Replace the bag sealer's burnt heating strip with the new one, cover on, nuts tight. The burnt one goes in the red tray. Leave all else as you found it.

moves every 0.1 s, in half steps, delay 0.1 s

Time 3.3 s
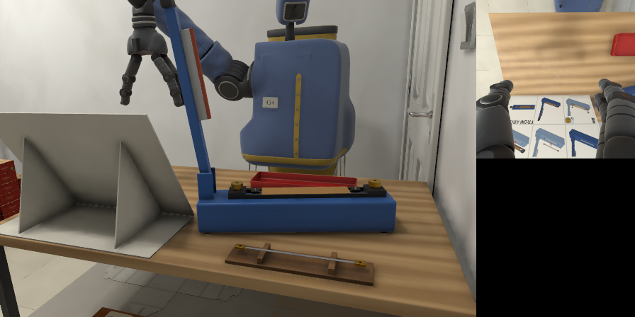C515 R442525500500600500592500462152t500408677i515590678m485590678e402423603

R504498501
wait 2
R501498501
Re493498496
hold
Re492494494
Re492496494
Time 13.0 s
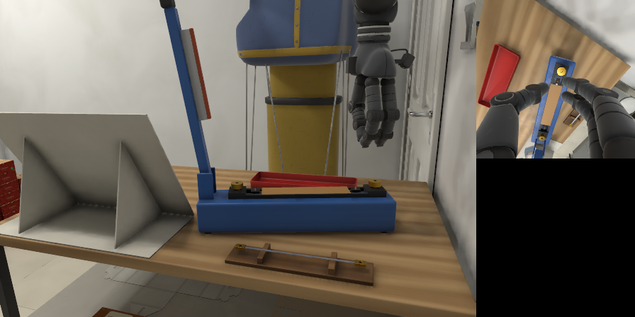C515 R565541435499600500513500401025t500476676i515523678m485523678e485414497

R500496503
hold
R500496503
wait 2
R499498501
R497498503500502500500
R496498501 B500500501
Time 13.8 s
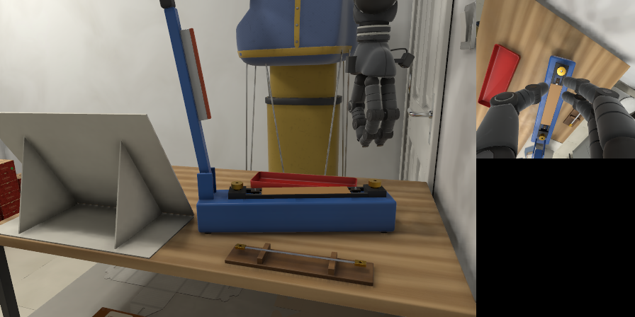C515 R565541435499600500513500401025t500476676i515523678m485523678e485414497

R493496501 B499501503
R490496501 B499501503
R490498501499502501500 B500501503
R489498503 B499501505
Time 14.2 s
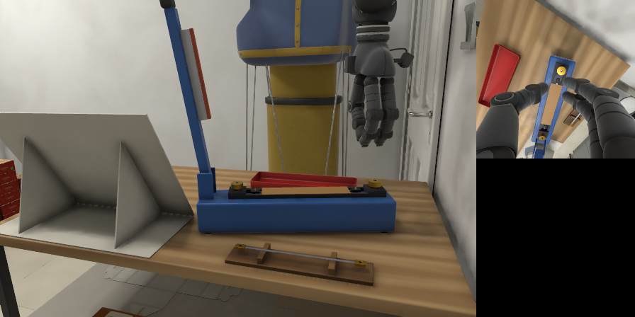C515 R564540435500600500513500401025t500476676i515523678m485523678e485414497

R484498501500502500500 B499501505
R482496501 B499501506
R477498500500502500500 B499502507
R477498500500504500500 B498502507
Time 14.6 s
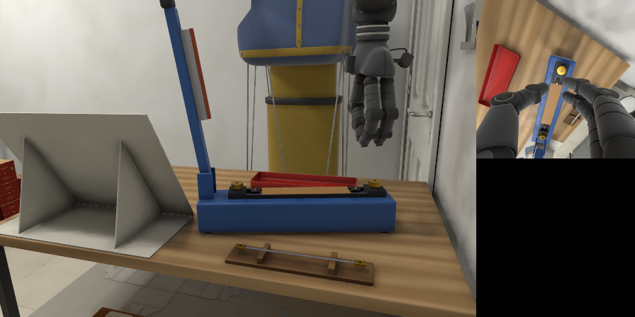C515 R565540435499600500513500401025t500476676i515523678m485523678e484414496

R475498500500504500500 B498502507
R472498500500504500500 B498502508
R469498500e477498503 B498502509
R469498500500504500500e477496503 B498503510
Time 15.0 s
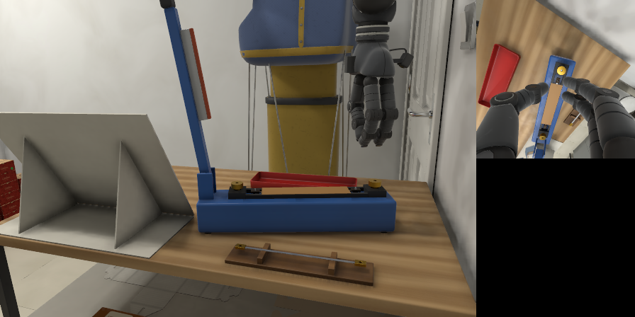C515 R564541435499600500512500401025t500476676i515523678m485523678e483414495

R466496500500504500500 B498503511
R462496498500504500500 B498503512
R462498498500504500500 B498503512
R460498500500506500500 B498503512
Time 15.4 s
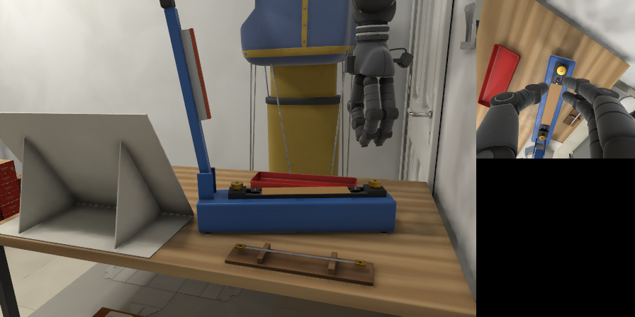C515 R564540435500600500513500401025t500476676i515523678m485523678e483413494

R456498498501506501500 B497503513
R455498500501506501500 B497503514
R455498500500506500500e470498504 B497504514
R452498497500506500500 B497504515
